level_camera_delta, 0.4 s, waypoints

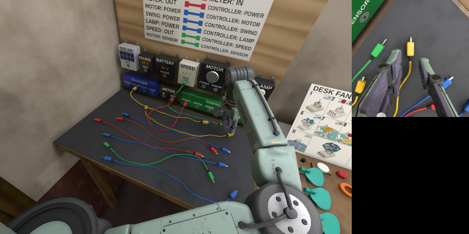R 265 462 457, 22 97 8, 32 0 -95, 26. Base. Camera 523, 5 68 73, 100 -8 0

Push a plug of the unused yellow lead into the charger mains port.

R507539503500501500500 B500500500
